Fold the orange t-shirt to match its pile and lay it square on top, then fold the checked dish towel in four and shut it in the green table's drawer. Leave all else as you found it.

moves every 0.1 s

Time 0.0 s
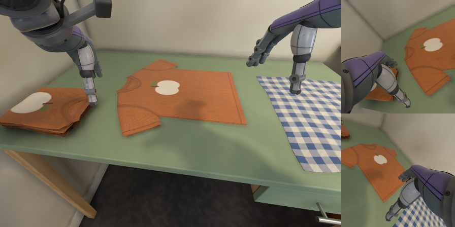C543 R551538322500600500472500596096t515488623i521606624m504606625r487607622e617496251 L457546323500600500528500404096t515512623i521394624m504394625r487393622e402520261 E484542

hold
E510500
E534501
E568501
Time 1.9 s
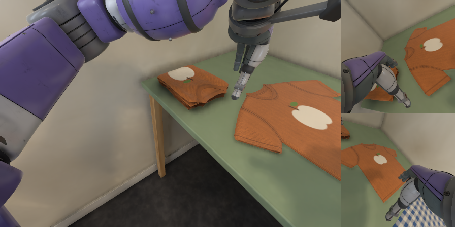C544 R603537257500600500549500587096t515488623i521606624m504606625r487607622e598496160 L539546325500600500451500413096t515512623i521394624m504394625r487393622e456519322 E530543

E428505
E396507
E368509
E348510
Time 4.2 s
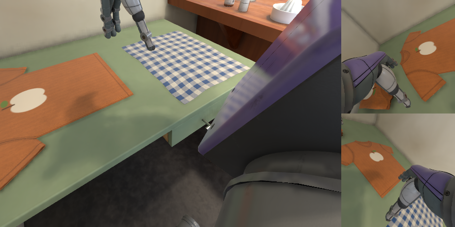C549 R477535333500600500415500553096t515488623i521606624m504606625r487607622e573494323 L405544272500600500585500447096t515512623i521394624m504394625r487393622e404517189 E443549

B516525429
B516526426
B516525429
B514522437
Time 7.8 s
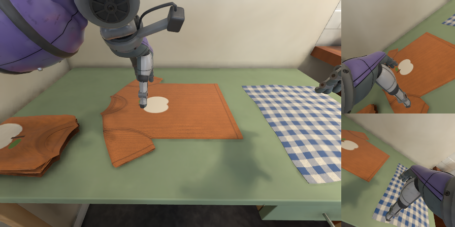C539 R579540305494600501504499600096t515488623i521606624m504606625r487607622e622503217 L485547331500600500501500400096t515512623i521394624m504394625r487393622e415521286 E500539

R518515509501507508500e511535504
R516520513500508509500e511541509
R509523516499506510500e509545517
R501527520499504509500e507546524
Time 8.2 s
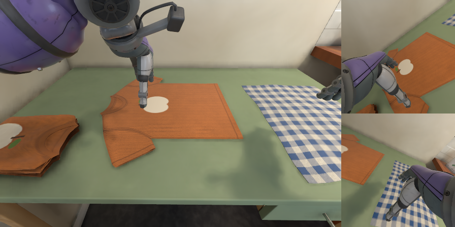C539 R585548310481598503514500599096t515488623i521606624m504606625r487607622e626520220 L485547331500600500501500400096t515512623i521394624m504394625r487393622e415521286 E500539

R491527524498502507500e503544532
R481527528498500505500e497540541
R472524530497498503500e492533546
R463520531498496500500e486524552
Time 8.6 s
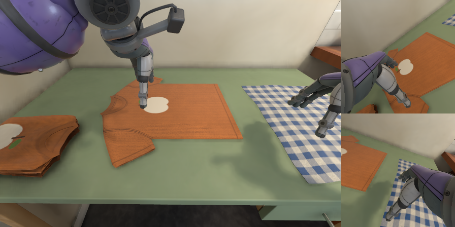C539 R578559320473596499515505599096t515488623i521606624m504606625r487607622e625536236 L485548331500600500501500400096t515512623i521394624m504394625r487393622e415521286 E500539

R457514531498495497500e483514553
R455510529499494494500e480506551
R456504526500494492500e477498549
R460500522502494490500e476492543
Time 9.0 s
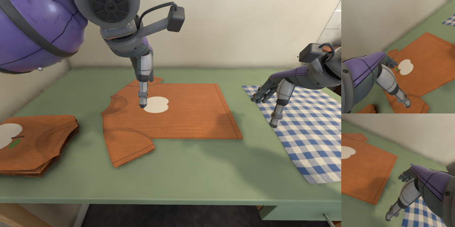C539 R560563332480598495507506600096t515488623i521606624m504606625r487607622e616539257 L485547331500600500501500400096t515512623i521394624m504394625r487393622e415521286 E500539

R465497519503495489500e477488537
R471496515503496490500e479486530
R476495512503497491500e482487524
R483495508503498493500e486489517
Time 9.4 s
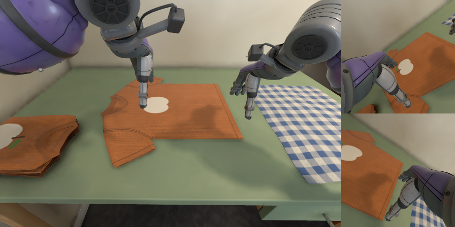C539 R548562339495600498501502600096t515488623i521606624m504606625r487607622e608534270 L485548331500600500501500400096t515512623i521394624m504394625r487393622e415521286 E500539

R489496505502498495500e490492511
R495498503501499497500
hold
hold
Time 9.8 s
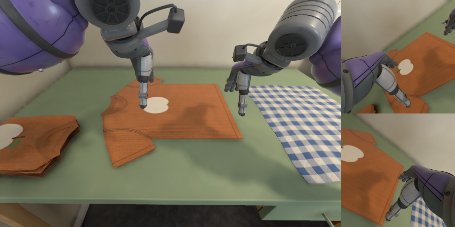C539 R545561341500600500500500600096t515488623i521606624m504606625r487607622e605532274 L485548331500600500501500400096t515512623i521394624m504394625r487393622e415521286 E500539

hold
hold
Rt500501500i500499500m500499500r500499500 L495501502t500499500i500501500m500501500r500501500
Rt500502501i500498501m500497500r500497500 L489502503t500498501i500502501m500503500r500503500
R500501500t500507502i500495501m500496500 L483504505t500493502i500505501m500504500
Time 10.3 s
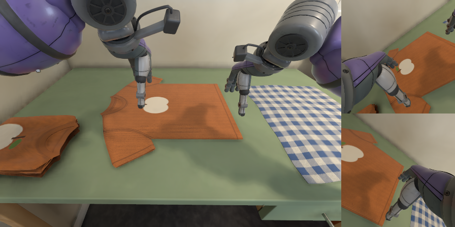C539 R545561341500600500500500600096t515489623i521604625m504605625r488605622e605533273 L483548332500600500501500400096t515511623i521396625m504395625r488395622e413522285 E500539

R499502500t500504501i500496501m500498500r500498500 L479506507t500496501i500504501m500502500r500502500
R499504500t500504501r500497500 L475509508t500496501r500503500
R499505501t500508501i500496501m500498500r500495500 L474510508t500492501i500504501m500502500r500505500
R500506501t500502500i500498500m500495500 L475512508500501500500t500498500i500502500m500505500
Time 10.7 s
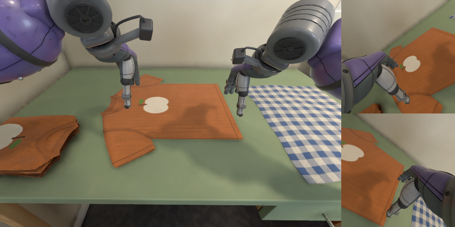C539 R545562341500600500500500600090t515496625i521600626m504603625r488601622e605533273 L473551334500600500501500400090t515504625i521400626m504398625r488399622e406525281 E500539

R500507501t500506501i500496501m500497500r500496500 L476515508t500493501i500504501m500503500r500505500
R499509501t500498499i500500499m500498500r500498500 L478517508t500502499i500500499m500502500r500502500
R499510501500500501500t500501499i500497499m500495500r500496500 L479518508t500499499i500503499m500505500r500504500
R499510501 L481518507t500500499
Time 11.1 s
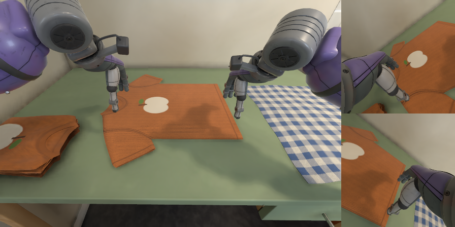C539 R545566341500600500500500600083t515498625i521596625m504598625r488597622e605535273 L464558338500600500500500400083t515501625i521404625m504402625r488404622e400529276 E500539

R500509501t500503500i500496500m500495500r500496500 L482519507t500497500i500501500m500502500r500504500
R499511501t500505501i500496501m500498500r500497500 L483521506t500484501i500509501m500505500r500503500
R499513501t500514501i500492501m500496500r500496500 L485522506t500496500i500505500r500503500e492507492
R499514501t500501500i500501500m500499500 L488524505t500495500i500504500m500503500e492507492
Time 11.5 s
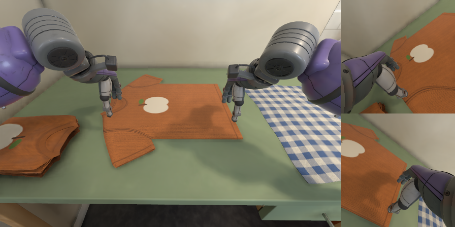C539 R544570342499600500500500600071t515505625i521590626m504593625r488592622e605537273 L457566340500600500500500400066t515491625i521411626m504409625r488408622e396533273 E500539

R500514500t500506500i500496500m500497500r500498500 L490523505t500504499i500499500m500502500r500502500
R500511500t500496499i500501499 L493519503
R500508501t500504500i500498500m500498500 L495515502
R500505501t500514499i500493500m500494500 L498508501
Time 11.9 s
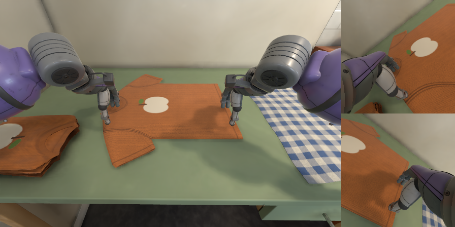C539 R544575342499600500500500600067t515507625i521589626m504590625r488590622e605539273 L453574342500600500500500400070t515495624i521410626m504410625r488410622e394536271 E500539

Rt500497500i500501500m500499500
hold
Ri500504500
L500500500
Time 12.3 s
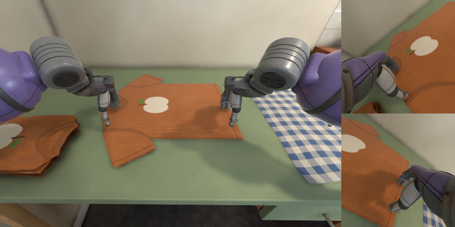C539 R544575342499600500500500600068t515505625i521589626m504589625r488590622e605539273 L453575342500600500500500400070t515495624i521410626m504410625r488410622e394537270 E500539

R500504500 L500504500
R500508500 L500508500
R500510500 L500510500
R500509500 L500510500
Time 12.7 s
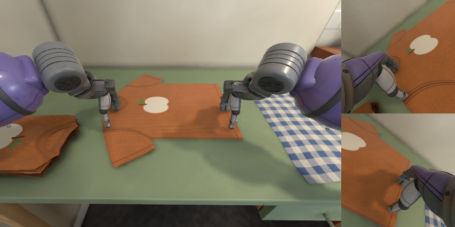C539 R544578342499600500500500600069t515504625i521589626m504589625r488590622e605540272 L453578342500600500500500400070t515495624i521410626m504410625r488410622e394538270 E500539

R500508500 L500508500
R500506500 L500506500
R500504500i500501500m500499500r500498500 L500504500
R500504500t500505500i500498500m500498500r500494500 L500504500
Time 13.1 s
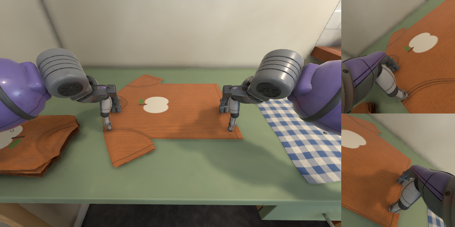C539 R544580342499600500500500600069t515504625i521589626m504588625r488590622e605541272 L453580342500600500500500400070t515495624i521410626m504410625r488410622e394539270 E500539

Rt500511500i500494500m500496500 L500504500
R500504500t501514500i500493500m500495500 Li500501499
Rt501511500r500497500 L500504500
Rt500506500i500496500m500496500r500495500 Lt499500500
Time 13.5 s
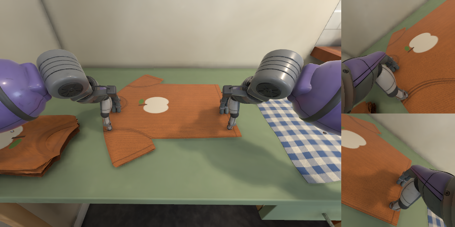C539 R544580342499600500500500600056t515512625i521583626m504584625r488584622e605541272 L453580342500600501500501400070t515496624i521411625m504411625r488410622e394539270 E500539

Rm500496500r500494500
Rt500502499m500496500r500495500 Lm500501501
Rt500501499r500496500 L500505500
R500503500m500498500r500497500 Li500500501
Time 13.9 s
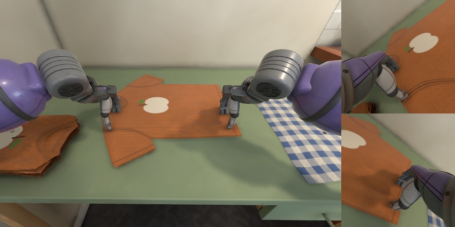C539 R544580342499600500500500600053t515513624i521582626m504581625r488577622e605542272 L453580342500600501500501400070t515496624i521411625m504411625r488410622e394539270 E500539

Ri500498499m500498500r500497500
hold
Ri500499500m500498500
Lm500500501
hold
Ri500499500 Lt500499501
Rr500499500
Lt500497500i500501499m500502500r500503500
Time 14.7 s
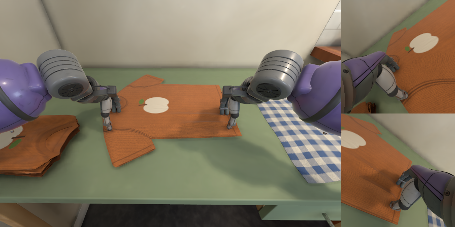C539 R544580342499600501500499600051t515513624i521580625m504579625r488574622e605542272 L453580342500600501500501400070t515496625i521411626m504411626r488410622e394539270 E500539

Rt500498500i500502500m500502500r500503500 L500505499t500494500i500502500r500506500
Rt500495500i500505500m500506500r500510500 L500504499t501481499i500509500m500506499
Rt500494500i500506500m500508500r500513500 Lt502468496i500516500m500510499r500504500
Rt500494501i500506500m500507501 Lt502474496i500515499m500510499r500504500
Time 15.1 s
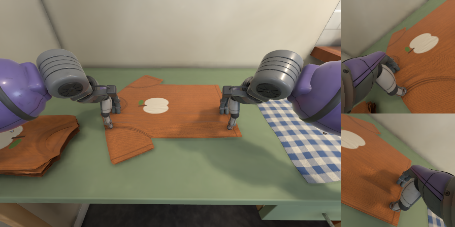C539 R544580342499600500500500600058t515510624i521584625m504583625r488583622e605542272 L453580342500600500500500400046t516479624i521419626m504417625r488416622e394539270 E500539

Rt500495501i500504500m500505501 Lt501487497i500512498m500510499r500509500
Ri500503500m500504501 Lt499499500i500508499m500509500r500513500
Rt500498500 Lt499504502i500504500r500511500
R500504500i500499500 L500504500t499505502m500503501r500508500
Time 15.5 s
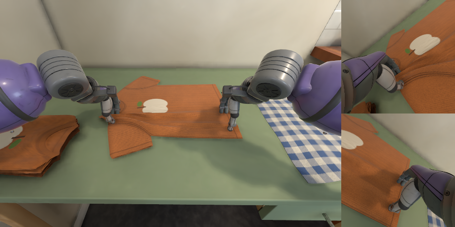C539 R544580342499600500500500600066t515506625i521588625m504587625r488587622e605541272 L453580342500600501500501400024t516468622i521430624m504429624r488429622e394539270 E500539

Rt500503500i500497500m500499500r500495500 Lt499505502m500502501r500505500
Rt500509500i500494500m500497500 Lr500504500
Rt501514499i500492500m500495499r500495500 Lm500502501r500503500
Rt501518499i500491500m500493500r500497500 Lt500503500
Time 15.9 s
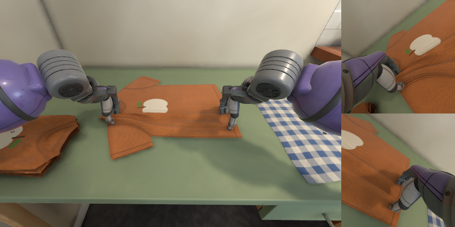C539 R544580342499600500500500600061t515509625i521584625m504586625r488583622e605542272 L453580342500600501500501400026t516471624i521431625m504430625r488434622e394539270 E500539

Rt501518498i500490499m500492499r500495500 Lt500507501i500496501m500496501r500495501
Rt500510499i500492499m500493500r500493500 Lt499515501i500489501m500489501r500488501
Rt500503499i500494499m500494500r500491500 Lt499517501i500485501m500485501r500483500
Rt500499500i500496500m500495500r500492500 Lt500516500i500487500m500486500r500486499
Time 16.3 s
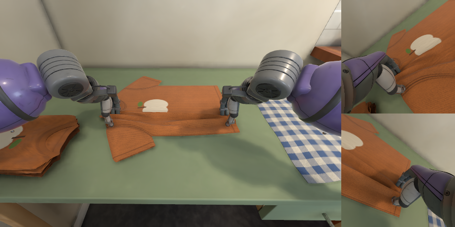C539 R544580342499600500500500600034t516526623i521573624m504576624r488574622e605542272 L454580342500600501500501400045t515483624i521422626m504423625r488423623e394539270 E500539

Rt500497501i500498501m500497501 Lt500512500i500490500m500489500
R501504500r500497500 Lt501509500i500493500m500492500
Rm500498501r500497500 L499504500
Lt500498500i500502500m500502501r500502500
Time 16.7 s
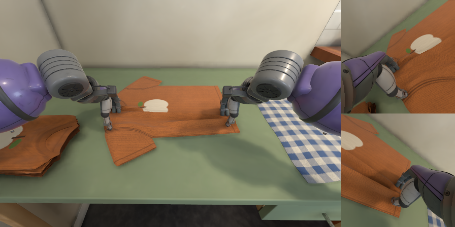C539 R544580342499600501500499600033t516524624i521572625m504572625r488568622e605542272 L453580342500600501500501400066t515494624i521413626m504413625r488415622e394539270 E500539

Rt499495501i500502500m500502500r500503500 L500504500t500491500m500502500r500503500
Rt499490501i500507500m500507500r500511500 Lt501478498i500511500m500506500
Rt499488500i500510500m500510500r500512500 Lt502467495i500517499m500509499r500502500
Rt499488500i500509500m500509500r500510500 Lt503469493i500519498m500512499r500504500
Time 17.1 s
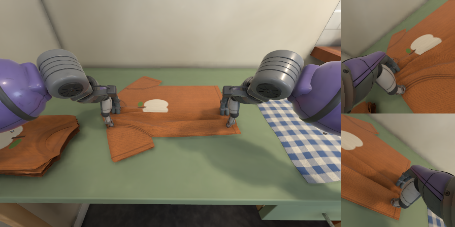C539 R544580342499600501500499600043t515519624i521577625m504578625r488577622e605542272 L453580342500600501500501400038t516474623i521422625m504419625r488418622e394539270 E500539

R500504500t500489500i500507500m500507500 Lt501485496m500511499r500509500
Ri500505500 Lt499499500m500508500r500512500
Rt500494500m499503501 L500504499t499507503i500503500r500511500
Rr500501500 Lt499507503i500501500m500502501r500508500
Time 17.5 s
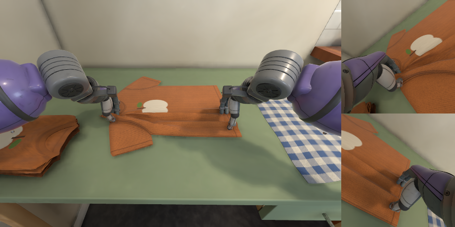C539 R544580342499600501500499600059t515510624i521584625m504583625r488582622e605542272 L453580342500600501500501400015t516462621i521434624m504431624r488430622e394539270 E500539

Lt499507503i500499501
Rt500503501i500497500m500498501r500498500 L500505500t499505502
Rt501509500i500496500m500499500r500496500 Lt499508502i500496501m500497501r500497500
Rt501523497i500489499m500495499 Lt500514501i500490501m500492501r500490500
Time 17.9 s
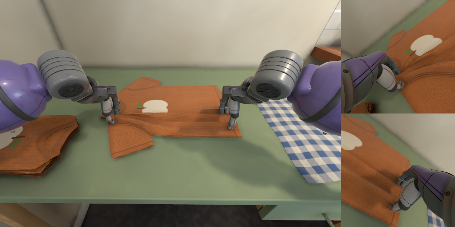C539 R544580342499600501500499600057t515510624i521582625m504583625r488581622e605542272 L453580342500600501500501400021t515468623i521434624m504431624r488434622e394539270 E500539

Rt502534493i500483498m500491498r500497500 L499505499t500517501i500487501m500489501r500489500
Rt502529493i500484497m500489498r500495500 Lt500516501i500488501m500490501r500489500
Rt501510498i500490499m500492500r500492500 L500505500t500513500i501490500m500492500
R500503500t500497502i500496500m500494501r500491500 L500504500t500510500i501492500
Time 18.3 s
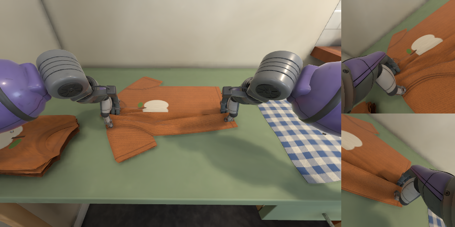C539 R544580342499600501500499600011t517542618i521566623m504571623r488574622e605542272 L453580342500600501500501400049t515485624i521422625m504421625r488420622e394539270 E500539

R500504500t499492504i500499501r500492500 Lt500507500m499496501
Rt499493503i500500501m500498501r500494500
Rt499494502i500501501r500496500 Lt500498500i500499500r500502500
Rt499495502r500497500 Lt501489500i500505500m500501500r500504500
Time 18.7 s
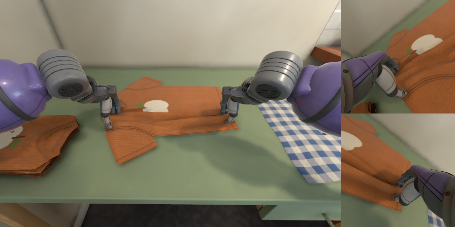C539 R544580342499600501500499600017t516534622i521565624m504568624r488565622e605542272 L453580342500600501500501400057t515490624i521417625m504418625r488420622e394539270 E500539

Rt499495502i500502501 Lt501481499i499510500m500504500
Rr500498500 L499505500t502476496i499513499m500506499
Rm500499501 Lt501484497m500506499r500503500
Rt500495501 Lt500494499m500504500r500504500
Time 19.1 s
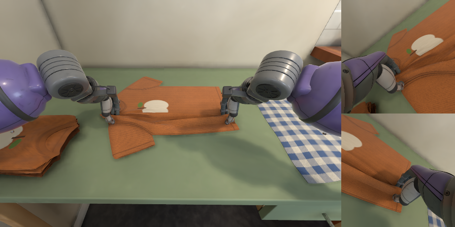C539 R544580342499600501500499600018t516533623i521565625m504568624r488563622e605542272 L453580342500600501500501400026t516467621i520428624m504424624r488424622e394539270 E500539

R500504499t500492501i500505501m500502501r500504500 L500504499t499504501i501500500m500501500r500502500
Rt499487501i500509501m500507501r500510500 Lt499512503i501496501m500498501r500498500
Rt499486501i500511501m500510501r500510500 Lt499516502i500494501m500497501r500496500
Rt500488501i500510500m500509500r500511500 Lt499514502i500493501m500497501
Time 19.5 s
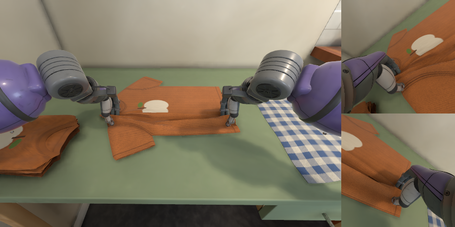C539 R544580342499600501500499600034t515523624i521572625m504572625r488571622e605542272 L453580342500600501500501400035t515476624i521427625m504424624r488424622e394539270 E500539

Rt500490501i500508500m500508500 Lt500512501i500494501m500497501
Rt500492500 Lt500509501i500495501
R500504500t500492500i500503500m500504500 Li500496500m500498501
Rt500498500i500498500m500498500r500498500 L500504500t500499500i500501500m500501501r500502500
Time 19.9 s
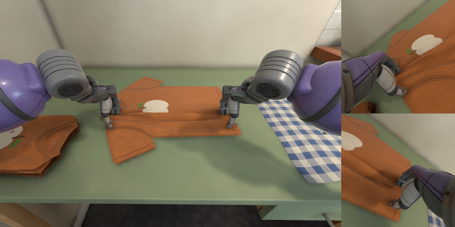C539 R544580342499600500500500600048t515516624i521579625m504579625r488578622e605542272 L453580342500600501500501400049t515486625i521422625m504423625r488422622e394539270 E500539

Rt500507500m500499500r500496500 Lt501491499i500504500m500501500r500506500
Rt501519498i500491499m500496500 Lt502481497i500510499m500504499
Rt503530493i500485498m500493499 Lt502474494i500514497m500507498
Rt503532490i500483496m500491498r500498500 Lt502478494i500514497m500508499r500503500
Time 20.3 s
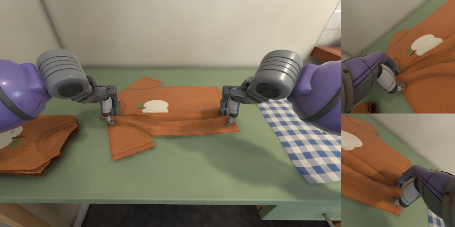C539 R544580342499600500500500600025t516532622i521570624m504575624r488574622e605542272 L453580342500600501500501400024t516468622i521431624m504427624r488428622e394539270 E500539

Rt502519494i500488498m500491499r500495500 L500504500t501489498m500506500r500505500
R501503500t500502501i500496500r500493500 Lt499501502i500503501r500506500
Rt499494504i500499501m500498501r500493500 Lt499506503i500500501r500505500
R500504500t499493503m500499501r500494500 L500504499t499506502m500501501r500505500
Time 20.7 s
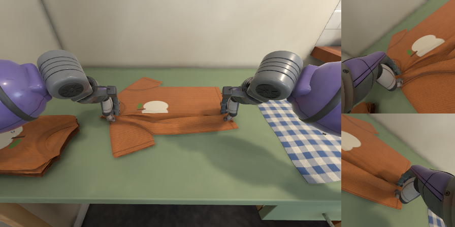C539 R544580342499600501500499600004t517545619i521563624m504567623r488568622e605542272 L453580342500600501500501400010t517460621i521437624m504433624r488434622e394539270 E500539

Rt499493503i500501501 Lt499505502i500500501r500504500
Rt499494502m500500501 Lt499505502i500499501
Rt499492502i500503501m500501501r500501500 Lt499506502i500497501m500499501r500498500
Rt499487502i500506501m500503501r500505500 Lt499509501i500494501m500497501r500494500
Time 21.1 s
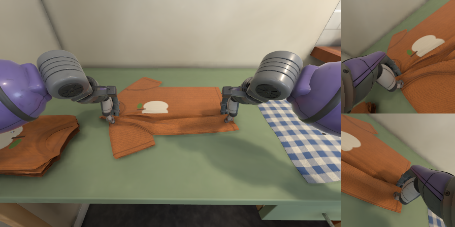C539 R544580342499600501500499600011t516538622i521563624m504566624r488564622e605542272 L453580342500600501500501400016t515466623i521437624m504434624r488437622e394539270 E500539

Rt499485502i500508501m500504501r500507500 Lt500511501i500492501m500496501r500492500
Rt499486502i500508501m500505501 Lt500510501m500496501r500494500
Rt500488502i500506501m500504501 Lt500508501i501493501m500496501
Rt500489502i500505501 Lt500507501i501494501m500496501
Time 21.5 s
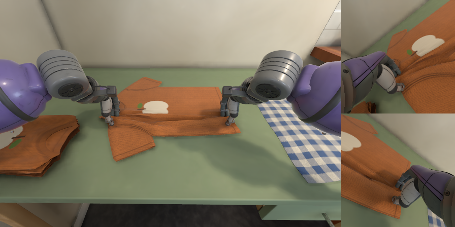C539 R544580342499600501500499600027t515527623i521569625m504570625r488571622e605542272 L453580342500600501500501400028t515475624i521432625m504431625r488429622e394539270 E500539

R501504500m500503501 L500505500t500506501
Rt500497502i500500501m500499501r500498500 L500504500t500502501i500498501m500498501r500502500
Rt501508499i500496499m500498500r500495500 Lt501492499i500504499m500502500r500506500
Rt501520496i500490498m500495499 Lt502483496i499509498m500505499
